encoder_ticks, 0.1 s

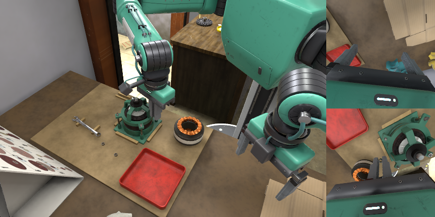R joints 94 12 -92 94 94 -89 -114, 536 53 940, 0 -1 -100, 29 -96 1, 9. L joints 98 75 -83 124 100 -101 50, 441 371 1013, 0 0 -100, 0 100 0, 110. Torso joints 570. Base. Camera 755 501 1446, -35 -63 -69, -89 46 2
3117,2183,1004,3123,3114,1035,746,9,3167,2906,1100,3459,3187,898,2614,110,570,0,0,2048

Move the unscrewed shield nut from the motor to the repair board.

3115,2134,991,2993,3118,1048,983,8,3169,2904,1102,3460,3189,896,2617,110,570,0,0,2048
